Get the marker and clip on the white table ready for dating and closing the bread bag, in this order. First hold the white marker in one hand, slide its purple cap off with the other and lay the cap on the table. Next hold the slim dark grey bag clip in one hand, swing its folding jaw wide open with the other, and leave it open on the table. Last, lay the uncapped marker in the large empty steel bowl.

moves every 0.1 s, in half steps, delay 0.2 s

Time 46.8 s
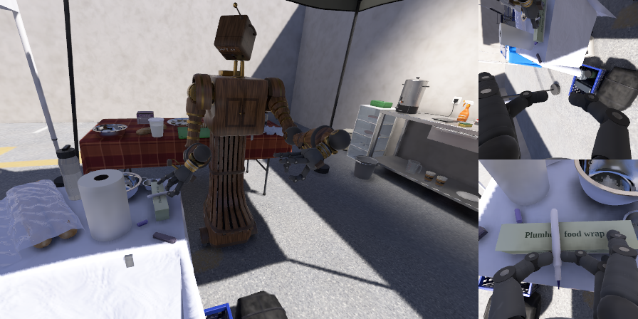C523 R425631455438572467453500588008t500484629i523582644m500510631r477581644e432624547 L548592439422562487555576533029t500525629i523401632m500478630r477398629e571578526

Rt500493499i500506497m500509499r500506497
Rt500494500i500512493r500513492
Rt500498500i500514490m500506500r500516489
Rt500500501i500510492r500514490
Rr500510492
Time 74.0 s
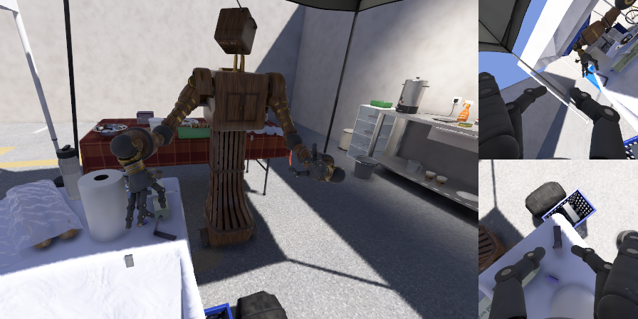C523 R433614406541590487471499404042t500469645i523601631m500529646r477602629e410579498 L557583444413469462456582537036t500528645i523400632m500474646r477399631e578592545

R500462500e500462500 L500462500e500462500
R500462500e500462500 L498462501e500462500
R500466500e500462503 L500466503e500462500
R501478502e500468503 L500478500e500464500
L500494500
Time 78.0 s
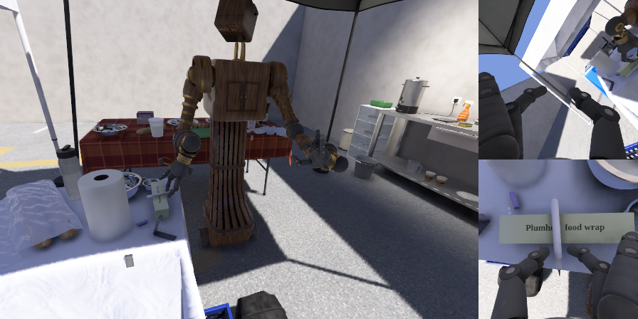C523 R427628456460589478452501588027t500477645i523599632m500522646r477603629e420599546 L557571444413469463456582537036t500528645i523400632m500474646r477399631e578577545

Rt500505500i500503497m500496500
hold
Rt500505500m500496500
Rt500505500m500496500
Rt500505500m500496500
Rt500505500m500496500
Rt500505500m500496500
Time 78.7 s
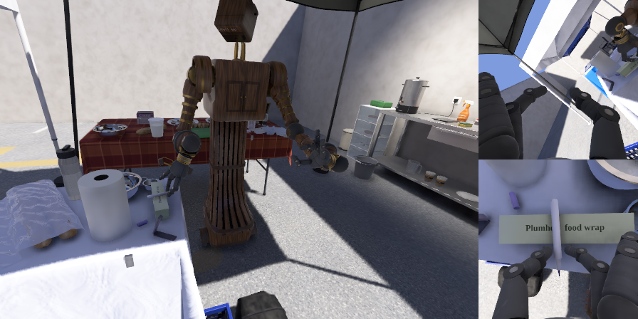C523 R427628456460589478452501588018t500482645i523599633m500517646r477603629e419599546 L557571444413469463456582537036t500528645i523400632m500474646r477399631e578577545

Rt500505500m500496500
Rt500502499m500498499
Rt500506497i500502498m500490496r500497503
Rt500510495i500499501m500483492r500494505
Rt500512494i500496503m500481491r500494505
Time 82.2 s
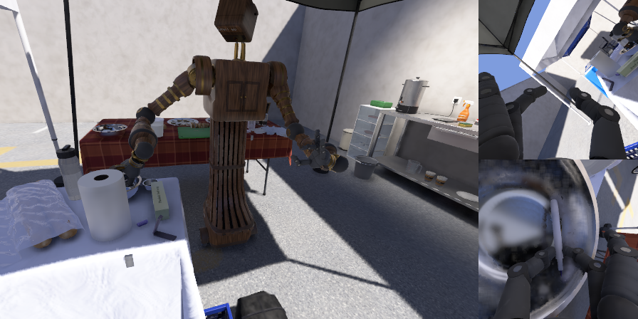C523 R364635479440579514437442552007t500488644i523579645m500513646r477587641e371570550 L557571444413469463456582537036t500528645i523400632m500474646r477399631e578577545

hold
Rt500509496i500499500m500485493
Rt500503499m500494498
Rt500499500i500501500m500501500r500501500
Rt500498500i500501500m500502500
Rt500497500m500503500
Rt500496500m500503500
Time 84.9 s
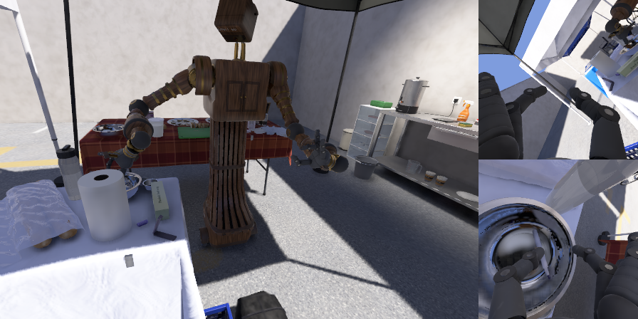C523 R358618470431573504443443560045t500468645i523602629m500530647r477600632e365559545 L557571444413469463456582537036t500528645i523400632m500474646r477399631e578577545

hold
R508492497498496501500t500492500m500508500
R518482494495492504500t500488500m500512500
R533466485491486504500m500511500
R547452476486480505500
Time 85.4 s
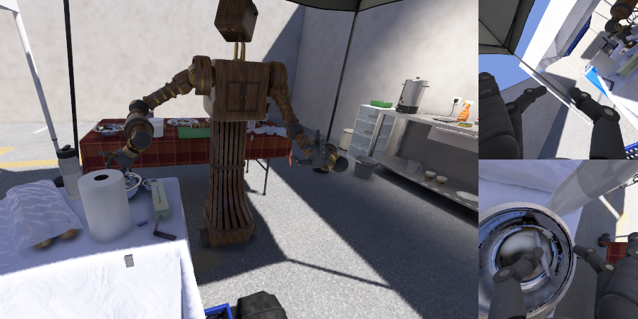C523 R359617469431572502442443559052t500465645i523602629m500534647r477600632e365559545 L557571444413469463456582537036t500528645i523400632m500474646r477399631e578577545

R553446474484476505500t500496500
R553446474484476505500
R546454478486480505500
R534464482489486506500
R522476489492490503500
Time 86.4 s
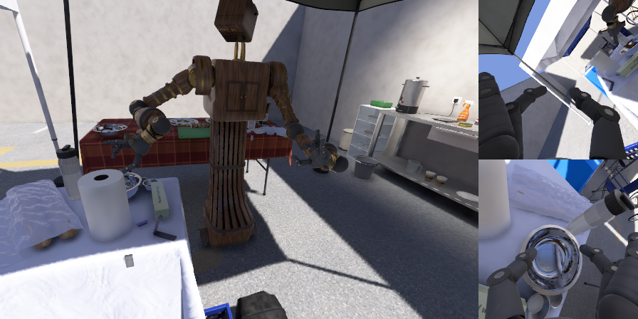C523 R377599460430565471432449552069t500456645i523602629m500542647r477600632e365559544 L557571444413469463456582537036t500528645i523400632m500474646r477399631e578577545

hold
hold
hold
hold
hold
R501498502
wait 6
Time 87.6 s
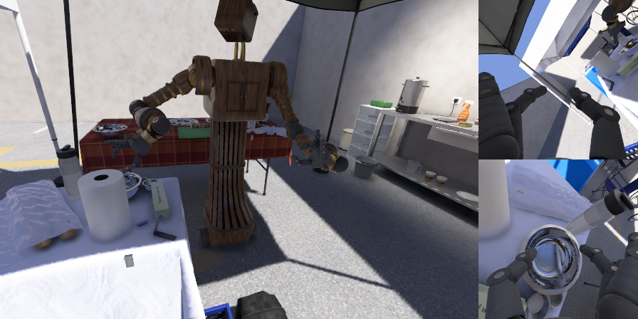C523 R377599460430565471432449552069t500456645i523602629m500542647r477600632e365559545 L557571444413469463456582537036t500528645i523400632m500474646r477399631e578577545

hold
hold
hold
hold
hold
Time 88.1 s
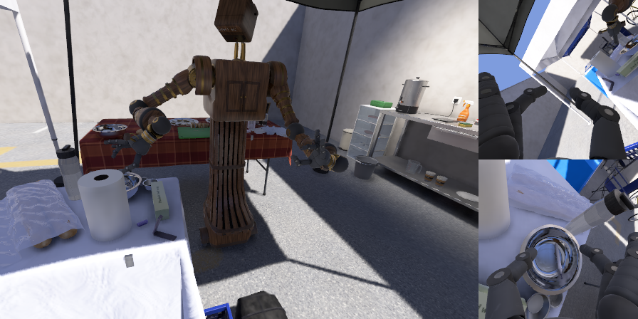C523 R377599460430565471432449552069t500456645i523602629m500542647r477600632e365559545 L557571444413469463456582537036t500528645i523400632m500474646r477399631e578577545

done
